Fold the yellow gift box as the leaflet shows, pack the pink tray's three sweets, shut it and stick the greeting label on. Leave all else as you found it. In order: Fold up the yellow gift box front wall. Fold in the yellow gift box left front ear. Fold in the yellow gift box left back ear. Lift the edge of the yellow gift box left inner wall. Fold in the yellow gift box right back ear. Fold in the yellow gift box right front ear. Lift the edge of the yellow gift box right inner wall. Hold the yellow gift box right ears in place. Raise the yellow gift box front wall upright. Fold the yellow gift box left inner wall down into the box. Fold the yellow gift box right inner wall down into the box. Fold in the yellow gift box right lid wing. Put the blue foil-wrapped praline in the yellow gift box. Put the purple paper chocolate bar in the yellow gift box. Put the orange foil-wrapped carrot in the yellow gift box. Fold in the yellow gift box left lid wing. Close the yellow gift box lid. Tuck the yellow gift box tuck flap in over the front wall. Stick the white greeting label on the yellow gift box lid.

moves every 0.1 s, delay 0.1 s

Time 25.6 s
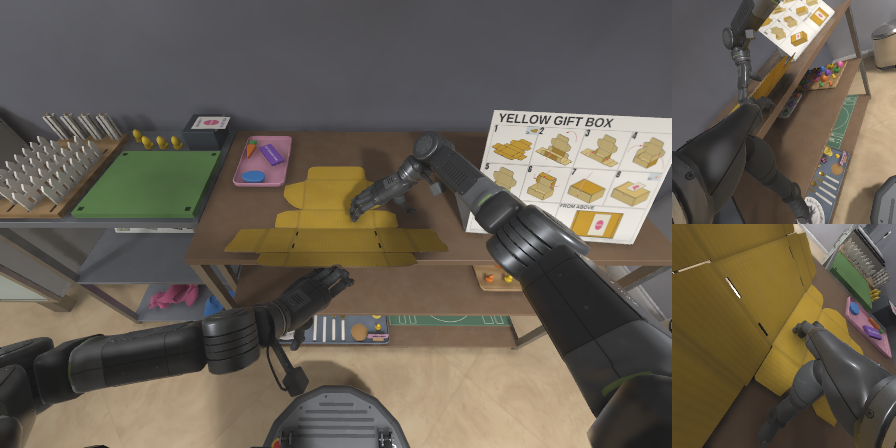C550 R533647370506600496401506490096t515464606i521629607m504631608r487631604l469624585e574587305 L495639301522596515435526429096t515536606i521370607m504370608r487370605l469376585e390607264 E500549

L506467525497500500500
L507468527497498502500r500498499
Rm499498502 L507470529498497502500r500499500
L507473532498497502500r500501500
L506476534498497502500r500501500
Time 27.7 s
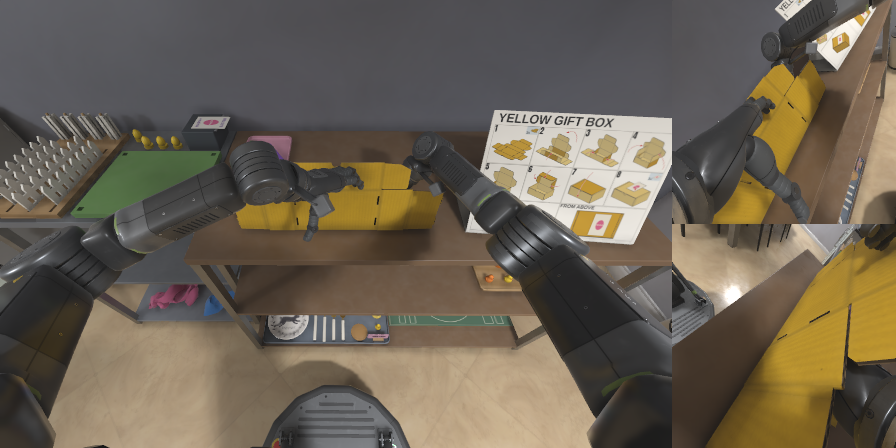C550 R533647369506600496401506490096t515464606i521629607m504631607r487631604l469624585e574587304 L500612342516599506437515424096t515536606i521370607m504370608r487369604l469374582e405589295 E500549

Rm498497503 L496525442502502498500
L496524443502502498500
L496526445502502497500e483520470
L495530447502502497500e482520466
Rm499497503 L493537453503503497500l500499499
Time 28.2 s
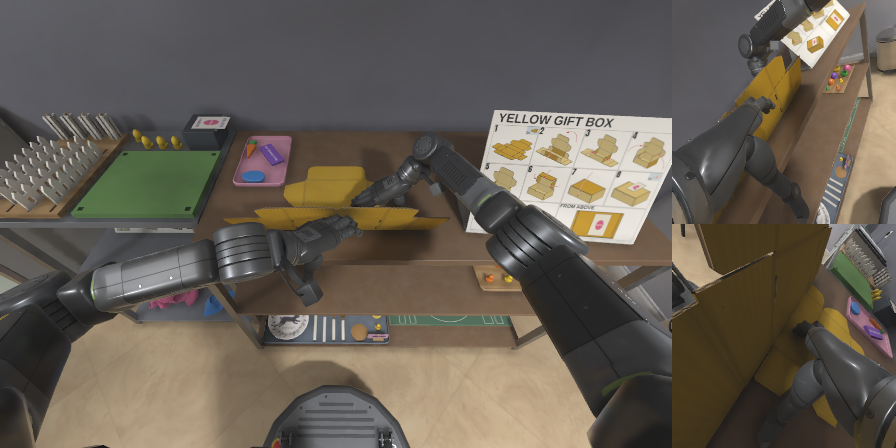C550 R533647369506600496401506490096t515464606i521629607m504631608r487631604l469624585e574587305 L498625315520598509436520426096t515536606i521370607m504370608r487369604l469375583e397599283 E500549

L491544459503504497500l500500499
L491550467504501499500l499500500
L492553472505495502500l500500501
L494555478506490504500
R501502498 L495557482506488505500e512529459
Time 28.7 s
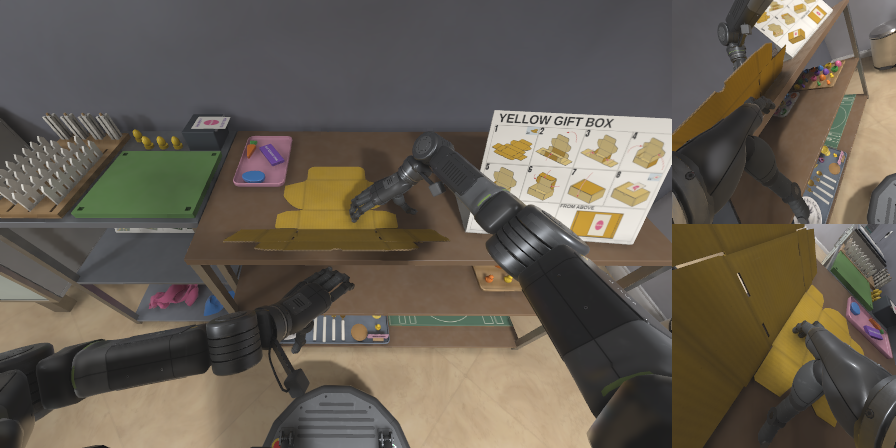C550 R533647369506600496401506490096t515464606i521629607m504630608r487631604l469624585e574587305 L495648298521596516437526427096t515536606i521370607m504370608r487369604l469375583e391610261 E500549

R498486494e513496498 L494558490506489507500
R494470488500502497500e525494495 L495555495505491509500
R487467476502503498500m501500500e536500488 L496535499503494507500
R482478463503503500500m501502498e537509482 L499514499
R479498459502503503500e530517480
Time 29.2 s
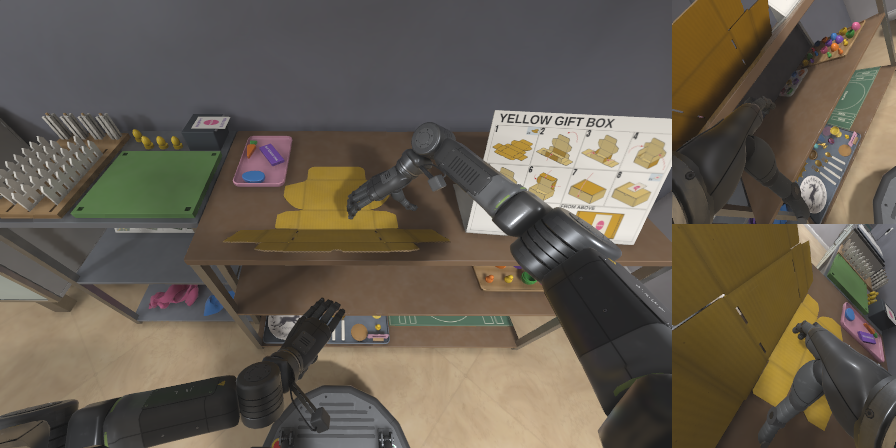C550 R530638363509600498401509493096t515464606i521629607m503628610r487631604l469624585e582586302 L492672294508596526446526420096t515536606i521370607m504370608r487369604l470376585e397621246 E500549

R480511467502503506500 L500499500
R484525480501502507500m500501499
R490531492500501507500
R496532499499500505500
R499526500
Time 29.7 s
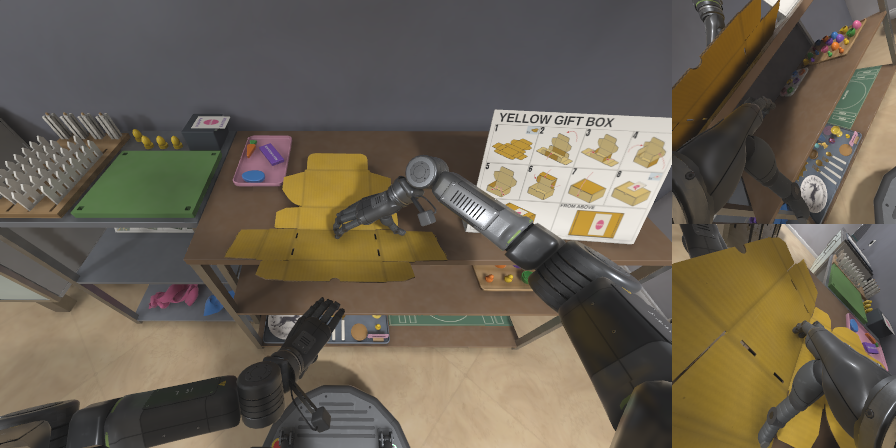C550 R522647352500600500400500496096t515464606i521630607m504630608r487631604l469624585e591596294 L492672294507596526446526420096t515536606i521370607m504370608r487369604l470376585e398622246 E500549

R500514500
R501511499
Rt499501501m500499502
Ri501500500
Rt499501502m500498503
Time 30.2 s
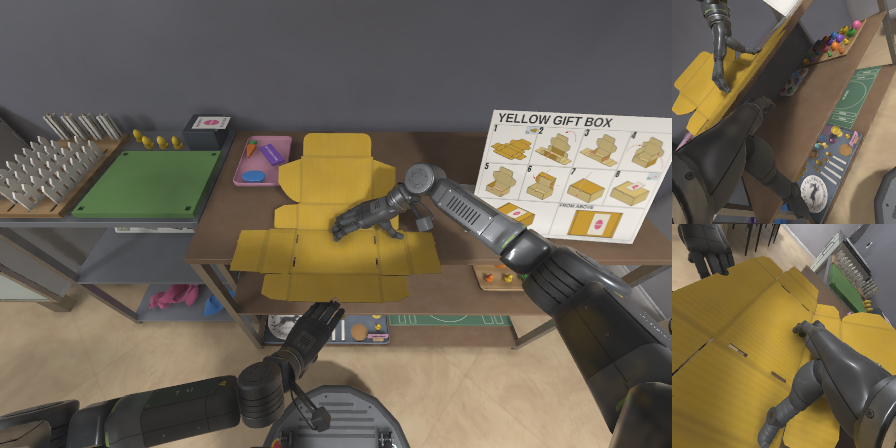C550 R521650353498600500400498496096t516463605i521630607m504632606r487631604l469624585e589598294 L492672295507596526446526420096t515536606i521370607m504370608r487369604l470376585e398622247 E500549

Rt498502502
hold
Rt497502503m499496504 L501499503
hold
Rt497503503
Rm499495504
hold
Rt497503503
Rm499494504 L499493500500501500500
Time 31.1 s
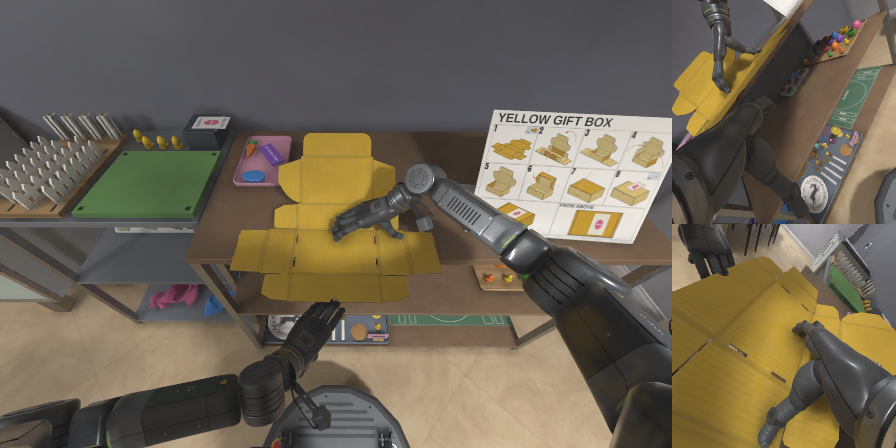C550 R521649353498600500400498496096t516463605i521630607m504632607r487631604l469624585e589598294 L492671295507596526446526420096t515536606i521370607m504370608r487369604l470376585e398622247 E500549

L498480498500502500500
L498468496499503500500
Rt497504504m499493504 L499462497498503499500
Rt496504504 L499460502496504498500
L496461509493506498500r500498499e487479527
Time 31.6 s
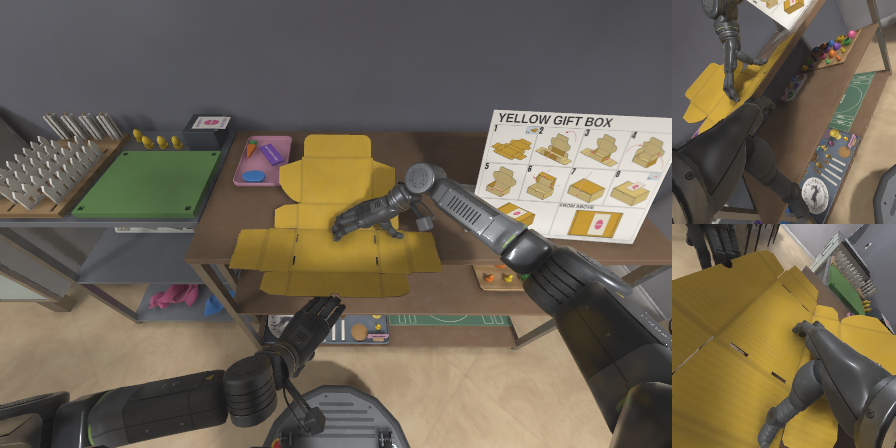C550 R521649353498600501400498496096t516463605i521630607m504632607r487631604l469624585e589598294 L491659293509597524443525422096t515536606i521370607m504370608r488371605l470376585e395619249 E500549

Rm500492504 L494463515491509499500
Ri500499500 L491466522492511501500r499497498
Rt497505505m501492505 L489470528494512503500r498497497
Ri501499501 L489475534495512504500r497497498l500499498
Rm502492505 L489481538495512504500l499496495
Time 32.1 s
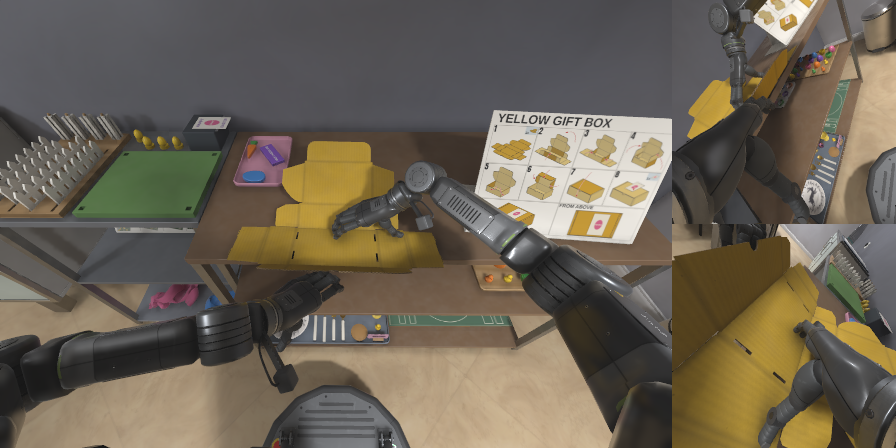C550 R521648354498600501400498497096t515463605i520631606m502632607r487631604l469624585e589598295 L488643301511599511430515431096t515536606i521370607m504370608r488369604l471379588e388606263 E500549

Ri502498502m503491505 L489488541496511504500r500501501l498494493
L490494542498511503500l497493491
Ri502498502 L491501542499511501500
Rm503491506 L493505535499509500500l499498497
Rt496505504i500501500m504491506 L495504522l500500499
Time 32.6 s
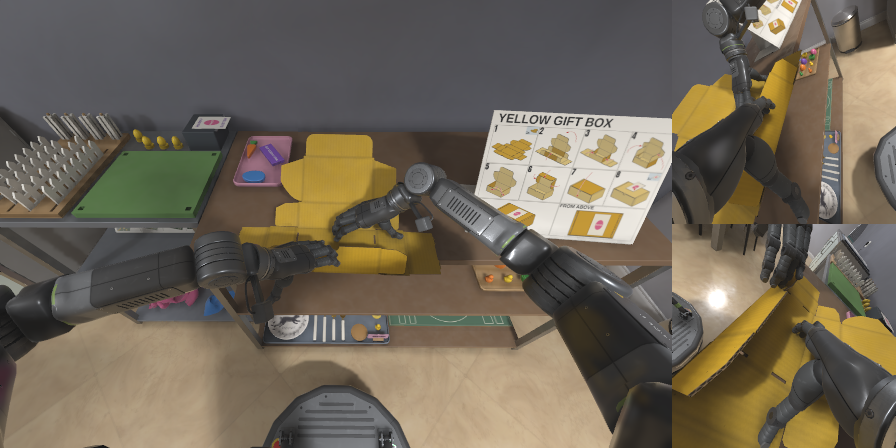C550 R521649353498600500400498497096t515463606i522629608m502631607r487631604l469624585e589598294 L483640318507600505416509447096t515536606i521370607m504370608r491371606l469375583e386593274 E500549

Ri499501499 Lr496497498l501500500
Ll500499499
Rm504490505 Lr495497498
L499500502r494497499l500499499
L491495489500497500500
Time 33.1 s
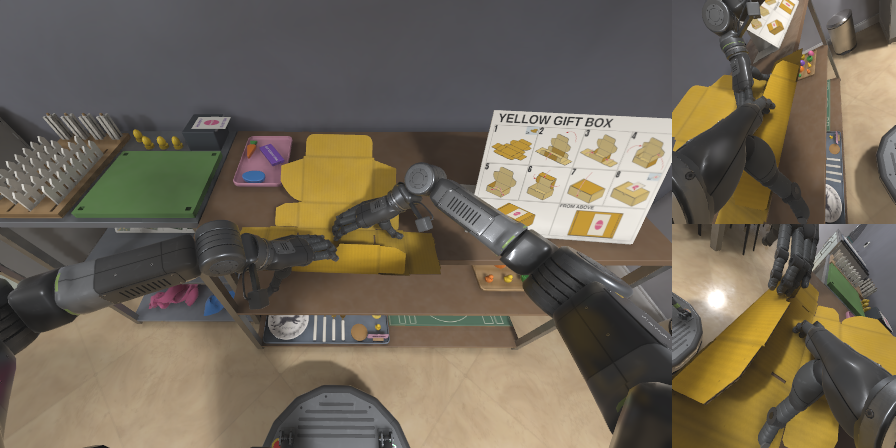C550 R521649353498600500400498498096t515463606i521630607m503631608r487631604l469624585e589598294 L482641320508600504415509449096t515536606i521370607m504370608r490370605l469375583e386591276 E500549

Rm505490505 L482490474500495500500r493497499
L473491463499495501500
L468496463497496503500r497502501
L464502466496498505500r499502501
L463507471496499505500
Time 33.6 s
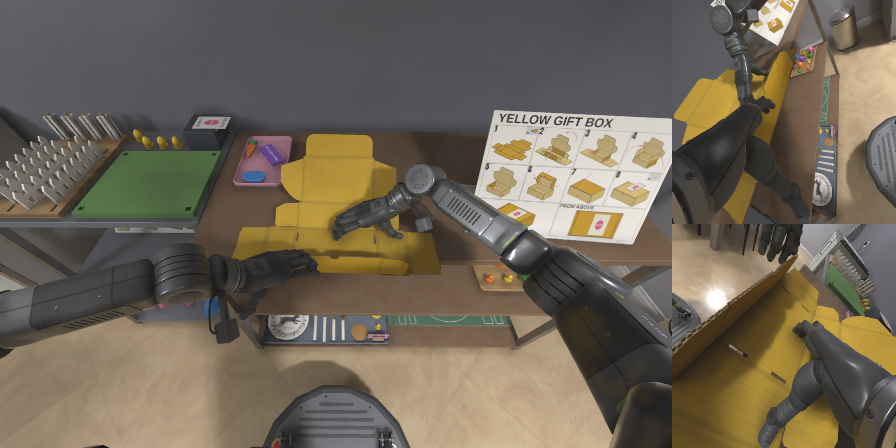C550 R521649353498600501400498498096t515463605i521630607m504631608r487631604l469624585e590598294 L471637306505600504417507444096t515536606i521370607m504370608r484368604l469375583e377586265 E500549

L458509477498500502500r502501500
L454508484501500497500r503501500
R502512497499498499500t495506504 L451506489504500493500r503501500
Rm502491505 L452505493505500492500
L466503498504500495500
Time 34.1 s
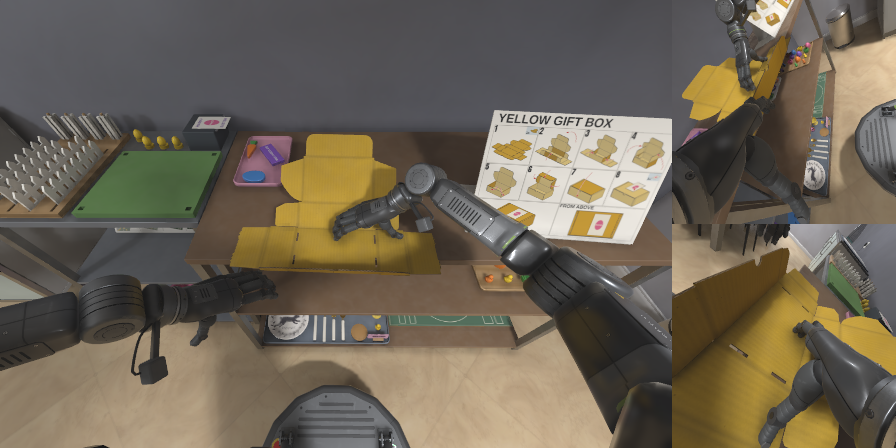C550 R521649353497600501400497498096t514463605i521630607m505629608r487631604l469624585e590598294 L449641296508600505418510444096t515536606i521370607m504370608r487369604l469375583e365569244 E500549

hold
Rm501492505 L499500502
Rt498506505m501493505 L502499502499500500500
Rm500493505 L501499502
Rt499506505
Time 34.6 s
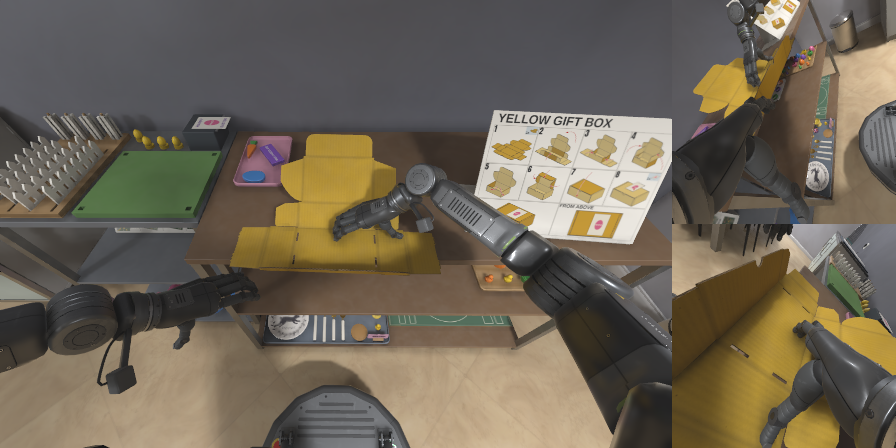C550 R521649353497600501400497497096t514463605i521630607m506629608r487631604l469624585e590598294 L443641296512599508418514444096t515536606i521370607m504370608r487370604l469375583e364561237 E500549

Rm499494505
Lt503498502i500499500
Rm498494505 Lt530479510i501496498m500497501r500499500
Rm498495505 Lt558448507i503494496m500491501r499496499l499501501
Rt499506505m498495504 Lt563416489i505489492m500481496r497490497l496501501
Lt533399467i504491493m500483495r496491496l492501501
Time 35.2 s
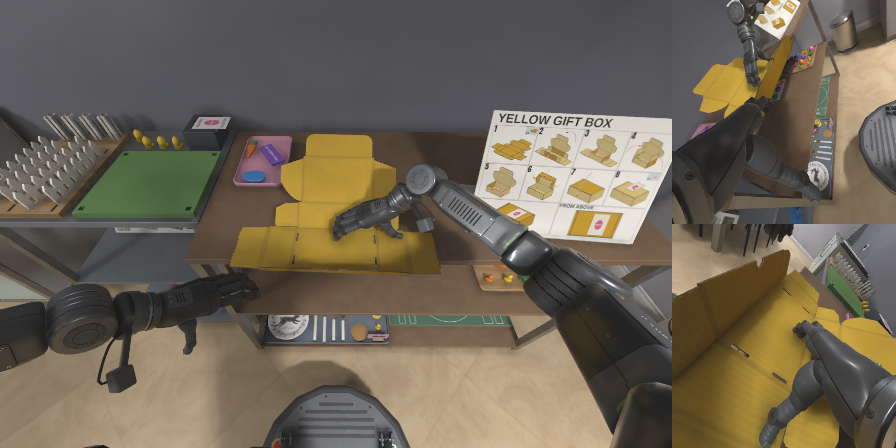C550 R521649353497600501400497497096t514463605i521630607m505629609r487631604l469624585e590598294 L443641296512599508418514444096t545516616i522367605m504365609r487368604l469375583e364561237 E500549

Rm498496503 Lt491410460i503495496m500491497r496491495l492501501
Rt500506505 Lt470441472i501498497
Lt477476490i501500500m500499500r499500500l498501501
Rm497497503 Lt492500506i501506506m500520515r501508507
Lt492511515i502516515m500575519r503551523l502521515
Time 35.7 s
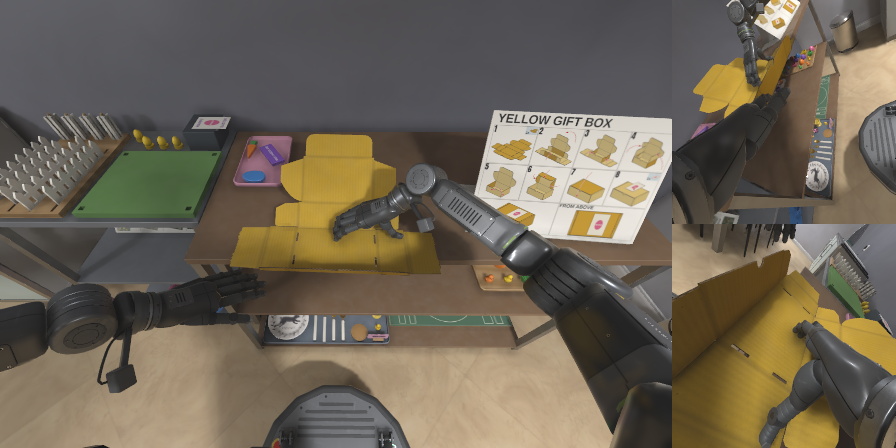C550 R521649353497600501400497496096t514463605i521630607m505629609r487631604l469624585e590598294 L443641296512599508418514444030t563398573i527358597m504348604r482356598l460376585e364561237 E500549

Lt484517518i502528520m501607483r506595500l510564515
Lt474518513m501584445r507593459l517583483
Rm497498502 Lt479513507m501537446r506552441l513560454
Rt500506505 Lt487506503i500506503r502512458l509522456
Lt496503501i500504502m500500493l503502482
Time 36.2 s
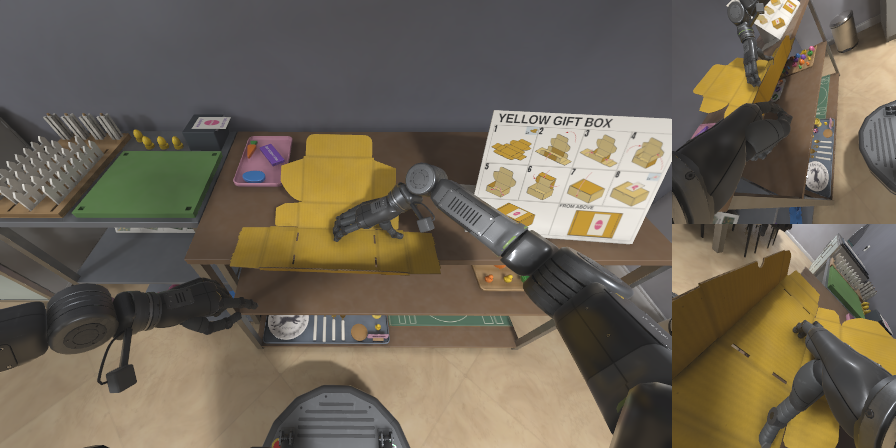C550 R521649353497600501400497496096t514463605i521630607m505629609r487631604l469624585e590598294 L443641296512599508418514444000t536419594i529386619m505460574r490463575l475462576e364561237 E500549

Li500503502m500499495r500500495l501499495
Rm497499502 L503503511501498499500l501499497
L508509531502496497500t500501500l500499498
Rt501506505m497499502 L512511546503495496500m500500499l500500499
L513506547502496496500
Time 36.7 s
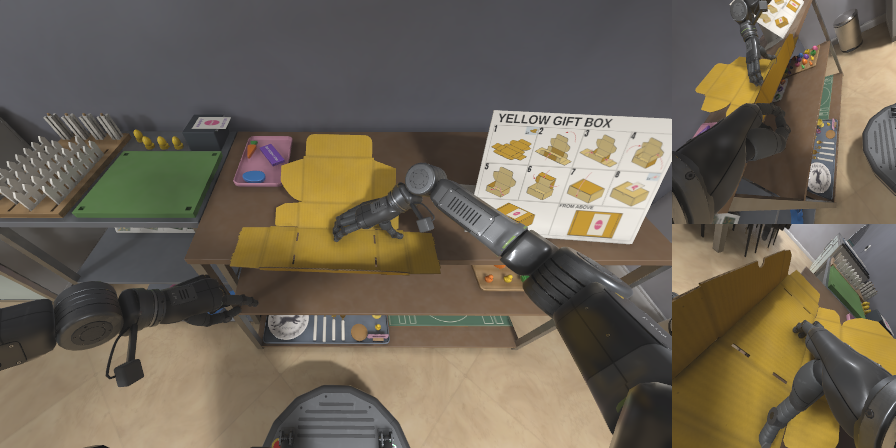C550 R521649353497600501400497496096t514463605i521630607m504630608r487631604l469624585e590598294 L444643301513599509420516442000t532421595i529390621m505460565r490462559l478462555e364565240 E500549

L511498540501498499500e508518525
R502511499t500506505 L507491535499500502500e508510525
L505488533497503506500
Rm499496503 L506487531495507508500
L509487529494511510500
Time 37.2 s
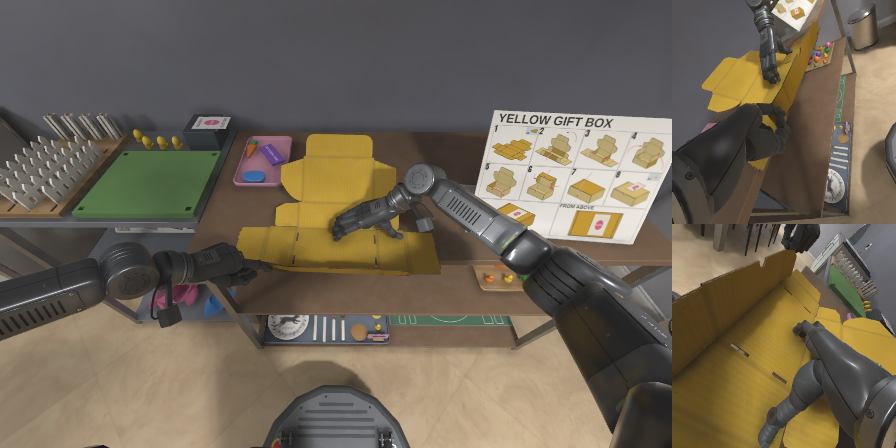C550 R521650353498600501400498496096t515463605i521630607m502632607r487631604l469624585e590598294 L448642320513599510421516441000t532422595i529391622m505460564r490462559l478463555e368574253 E500549

Rm500495503 L513488526494515510500
L518490523495518508500
L522493518497520504500i499497499
Rt499506505m500494504 L525496511499520501500
Rm500494504 L528500504500520500500i500496498
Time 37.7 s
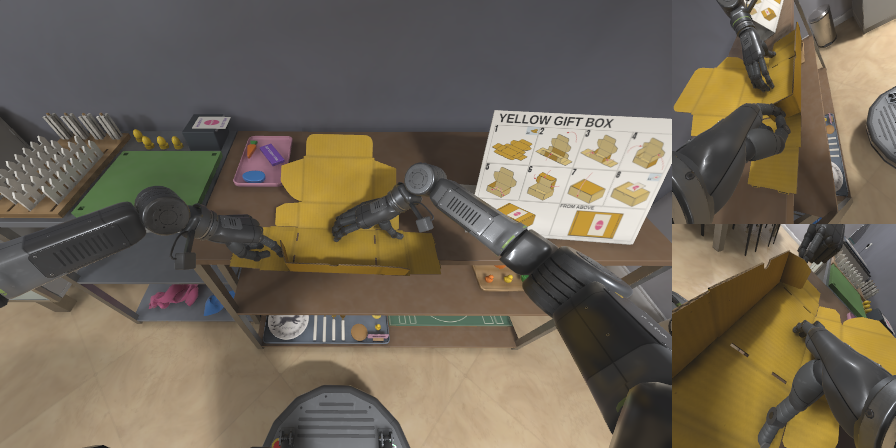C550 R521650353498600501400498496096t516463605i521630607m503632607r487631604l469624585e590598294 L454637331500600500407500463000t532422595i528392622m505460564r490462559l478463555e377578271 E500549

L528504497501519500500
Rm501493504 L526510489500517500500
L519511487500513500500i501496499
Rt498506505m501493505 L510507492
Rm501492505 L503502497i502499500
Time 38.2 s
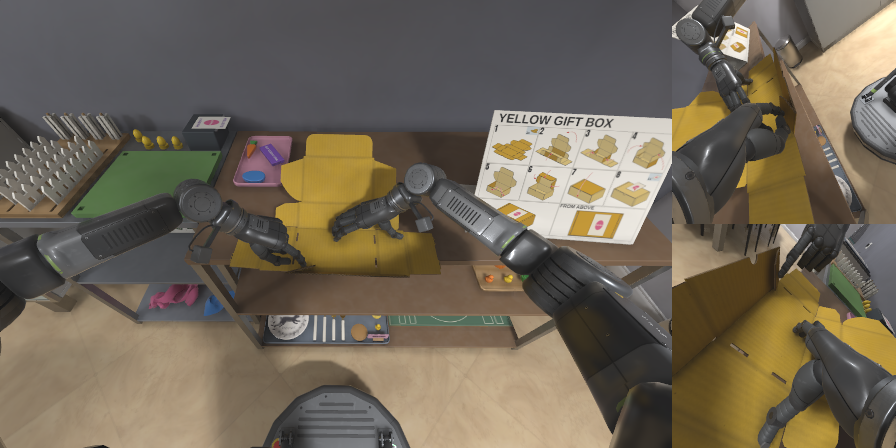C550 R521650353498600501400498496096t516463605i521630607m504632607r487631604l469624585e589598294 L466640329500600500400500493000t532422595i528389621m505460564r490462559l478463555e385583280 E500549

hold
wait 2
Rm500491505
Rt497507505
Rm500491506 L501500500i502501500
Rm501490506
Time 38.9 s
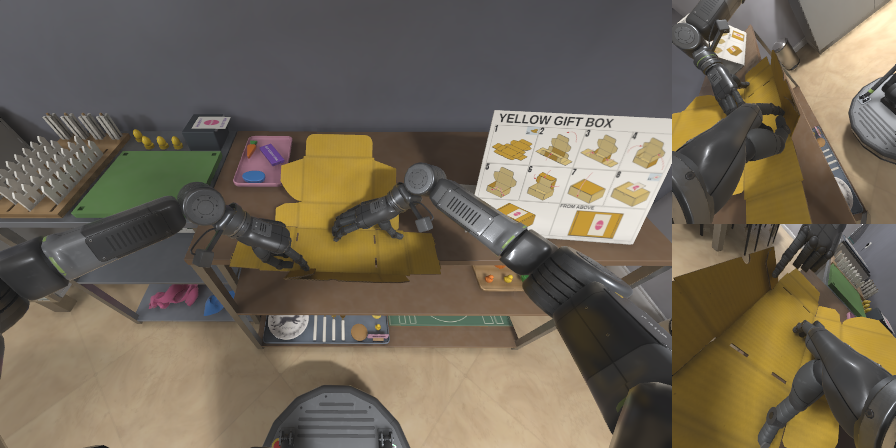C550 R521650353498600501400498497096t515463605i521630607m504632607r487631604l469624585e589598294 L467640328501600500400501494000t532422595i529388621m505460564r490462559l478463555e385584280 E500549

Li502502500
Rt498507506 Li501503500
hold
Rm501489506 L500499501
L501490510i501501501
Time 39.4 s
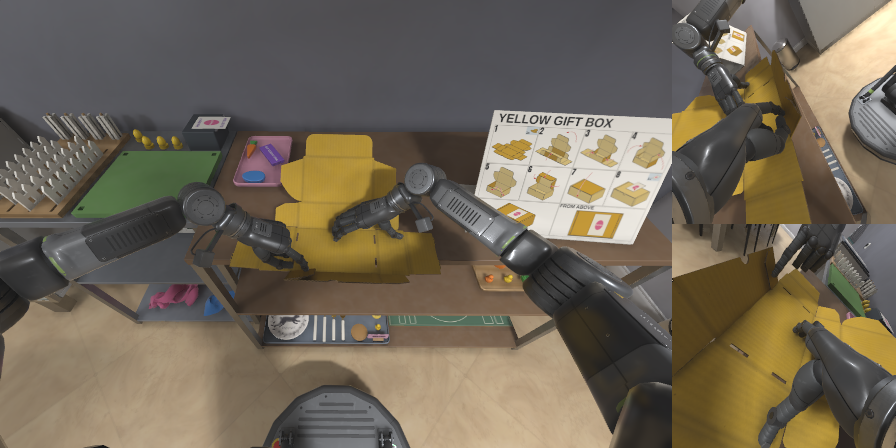C550 R521650353498600501400498497096t515463605i521630607m504632608r487631604l469624585e590598294 L467640328501600500400501494000t532422595i529390620m505460564r490462559l478463555e385584280 E500549

L502477521500499499500i501500501e505490511
L494465527501497495500i500500501
Rt497507506 L482461526502495491500
Rm501488506 L467471529505493488500i499500500
L460487532508492486500i499500500
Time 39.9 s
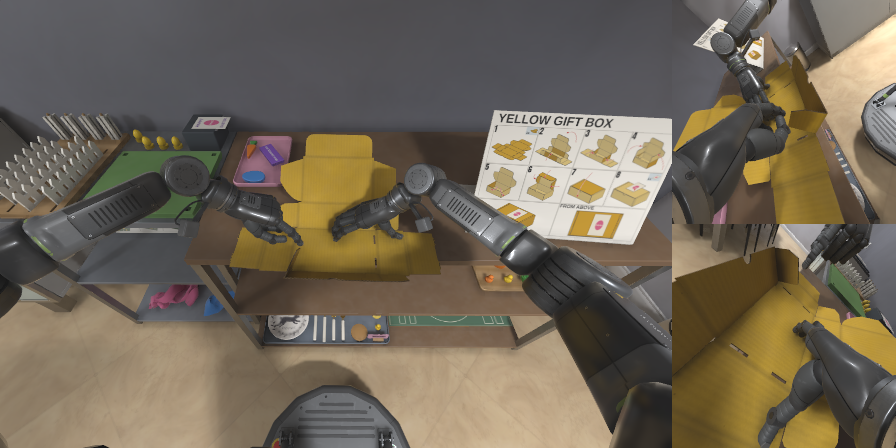C550 R521650353498600501400498497096t515463605i521630607m504632608r487631604l469624585e589598294 L463627338509600502401509489000t532422595i530390621m505460564r490462559l478463555e384580281 E500549

L456501536510491486500
Rm501488506 L457507538510491486500
L463516540510491487500
Rm501487506 L471526540510492487500
L481535540509493488500e521528509
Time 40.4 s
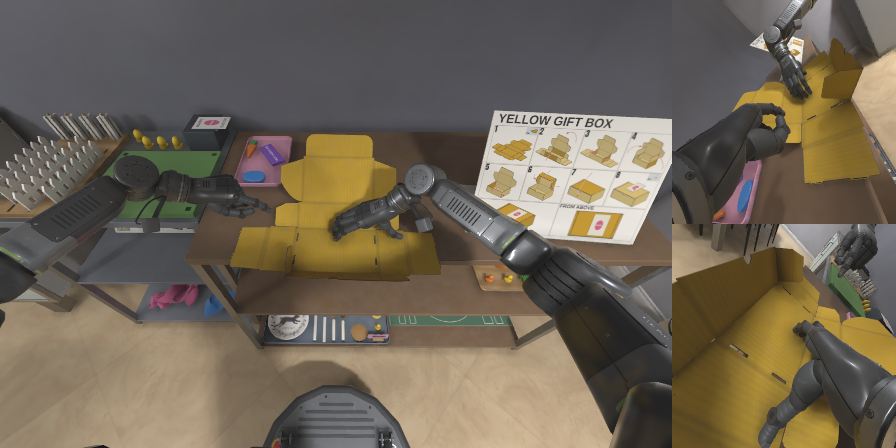C550 R521650353498600501400498497096t515463605i521630607m504631608r487631604l469624585e590598294 L444629357531593521409535479000t532422595i529390621m505460564r490462559l478463555e381584273 E500549

L489540538508494490500e529529516
L498540532506496493500e533527519
L506538525504497496500e533523520
Rm501487507 L515530517
L521520510
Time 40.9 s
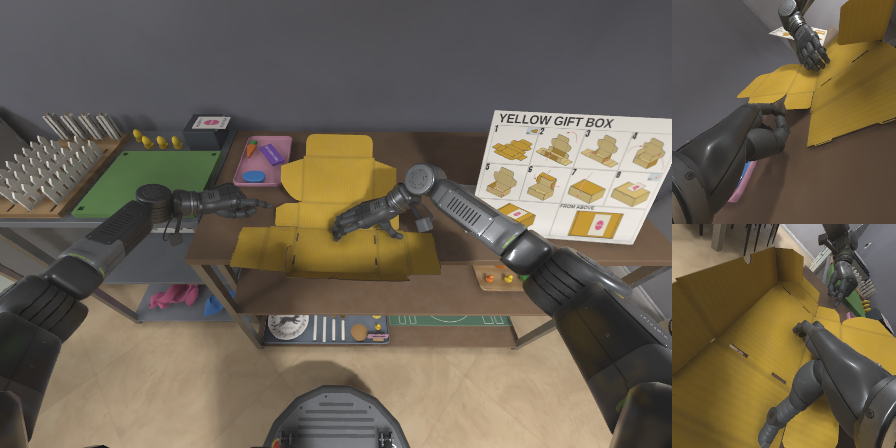C550 R521649353498600501400498497096t515463605i521630607m504631608r487631604l469624585e590598294 L441647373541585533417550476000t532422595i529390621m505460564r490462559l478463555e394598280 E500549

Rm501486507 L518503499
Rt496508506 L511488488499500503500
L507477481498501506500
L510475479497502509500
L514476481497504514500i503498499
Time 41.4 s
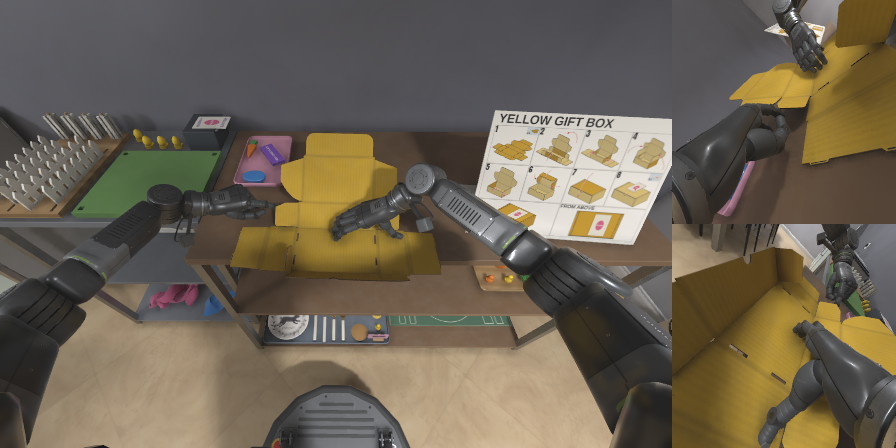C550 R521649353497600501400497497096t515463605i521630607m504631608r487631604l469624585e590598294 L446645370537587532415546475000t532422595i526392622m505460564r490462559l478463555e394598279 E500549

L519478484496505517500i503498499e484467506
L521479490495505519500i502498499e493466515
Rm501486506 L523482493494505519500i502498499
L526487498493505518500
L529492503493506516500i501498499
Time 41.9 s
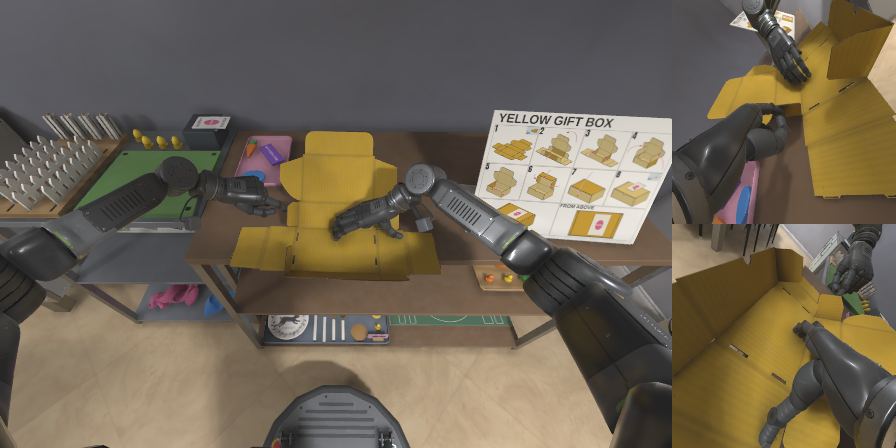C550 R521649353497600501400497497096t515463605i521630607m504630608r487631604l469624585e590598294 L454636364512597523404517480000t532422595i529390621m505460564r490462559l478463555e388584283 E500549

L530499508493505512500
L529506510494504508500i500498499
Rm501488506 L525514512497503505500
L520519512499501502500i500498499
Rm501489506 L512515508
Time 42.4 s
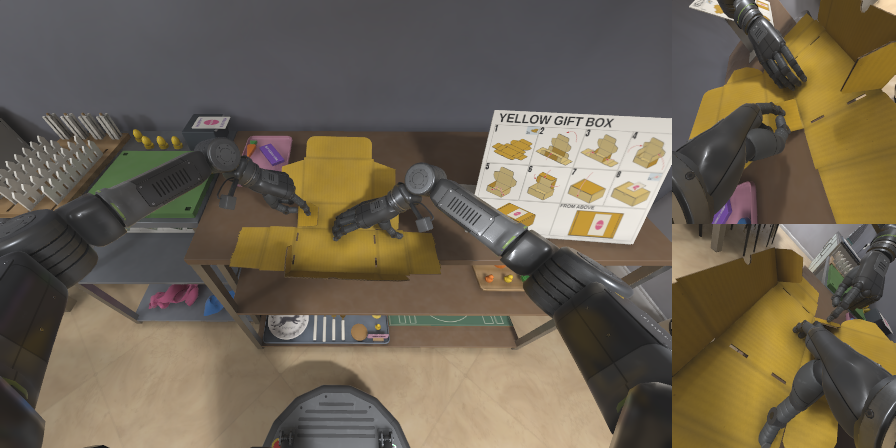C550 R521649353497600501400497497096t515463605i521630607m504629608r487631604l469624585e590598293 L467638368498599514401500486000t532422595i530390621m505460564r490462559l478463555e401581296 E500549

Rt497508506 Li499499500
hold
Rm500490506
Li499501501
L501494496499501500500
Rm501491506 L501481486498501500500i499502501e488488497
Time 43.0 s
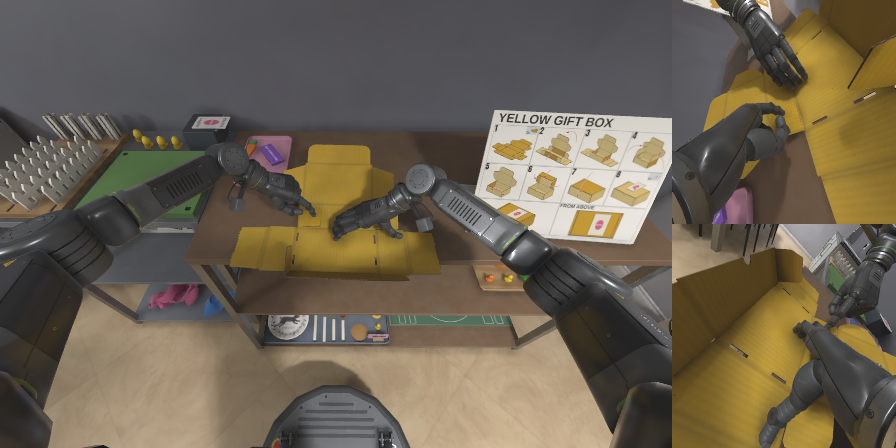C550 R521649353497600501400497497096t514463605i521630607m504629608r487631604l469624585e590598293 L469641369498599514401500485000t532422595i529388621m505460564r490462559l478463555e405583298 E500549

L499466478495501499500i499501500e482481495
Rt498508506 L493456475490501498500
Rm500491505 L483459473489500496500i501500500
L467474470493495494500i501500500
Rm500492505 L455490466498490492500
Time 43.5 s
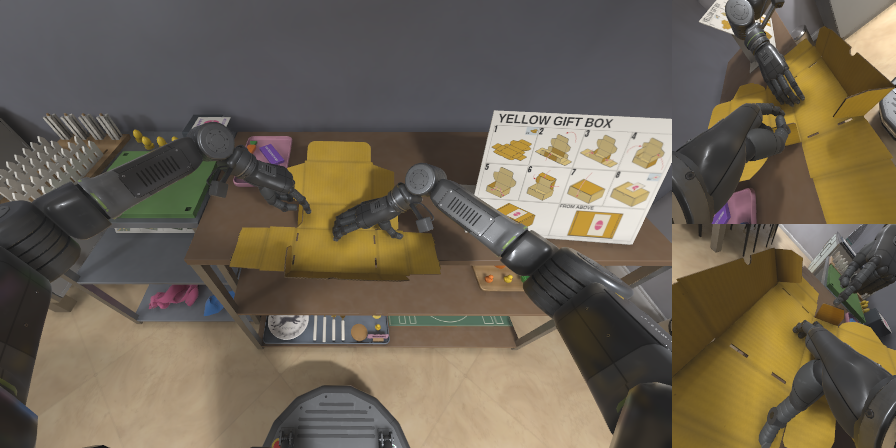C550 R521649353497600501400497497096t515463605i521630607m504629609r487631604l469624585e589598293 L466626358501600503401502487000t532422595i528390621m505460564r490462559l478463555e397576295 E500549

L449499464501488491500
L449502465502488490500e453494439
Rm500493504 L450504465502487490500
L452511466503487489500
L455521467505487488500
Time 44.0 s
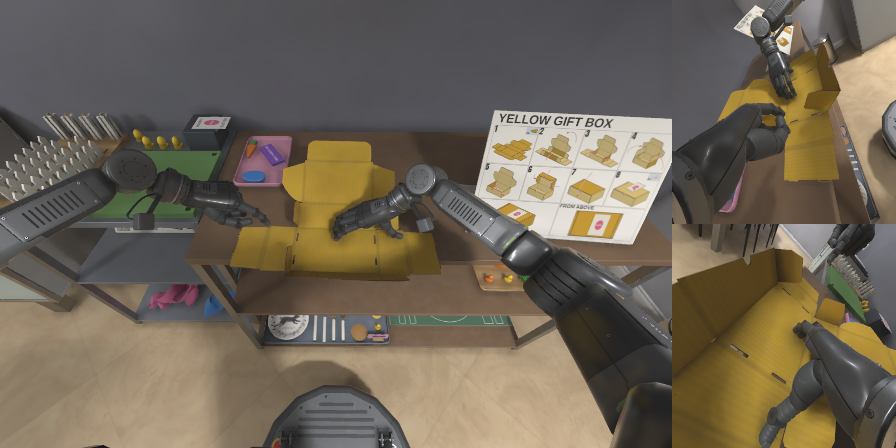C550 R521649353497600501400497497096t514463605i521630607m504629609r487631604l469624585e590598294 L443624341516599506407517468000t532422595i529390621m505460564r490462559l478463555e374573268 E500549

L459530470506487487500
Rm501494504 L464534473506487487500
Rt499507506 L469533477506489489500
L479526485504492493500
L489517493502495496500
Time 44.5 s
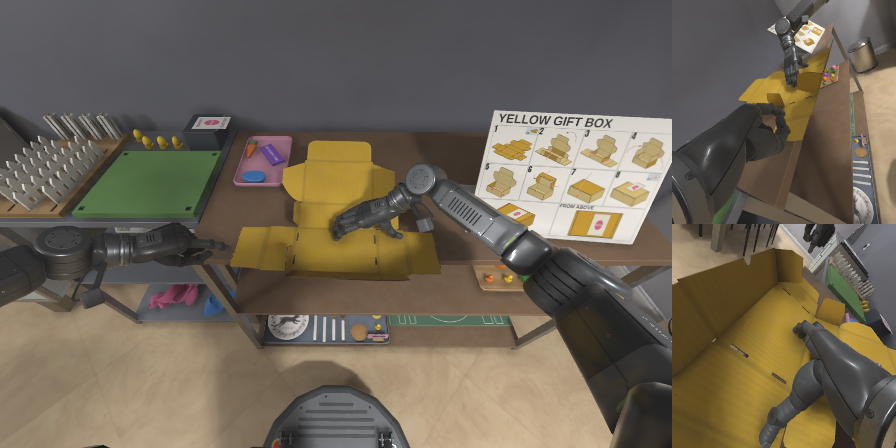C550 R521649353497600501400497497096t514463605i521630607m504629609r487631604l469624585e590598294 L424637327533592521421539452000t532422595i529390621m505460564r490462559l478463555e365568243 E500549

Rm501495503 L496511497501497497500
Rt499507506 L496511497501498497500e501512491
Rm501495503 L495511496502498498500e502518487
L494512495501498498500e502518485
L494512495501497498500e502514486
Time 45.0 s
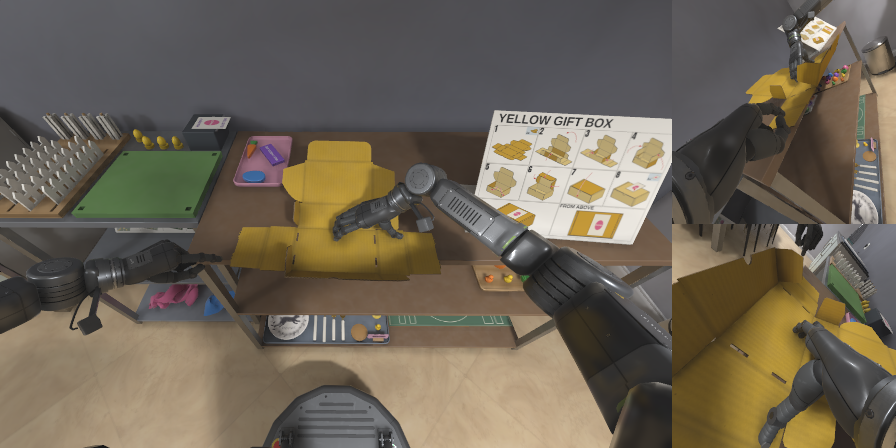C550 R521649353497600501400497497096t515463606i521630607m504629608r487631604l469624585e590598294 L420644323537589527427546449000t532422595i529390621m505460564r490462559l478463555e365572238 E500549

Rm501496503 L494511496501497497500e503514489
L496516497501497497500e505520489
L500533499501498498500e513541490
L507546503e521556492
Rt499507505 L516540510e524554499
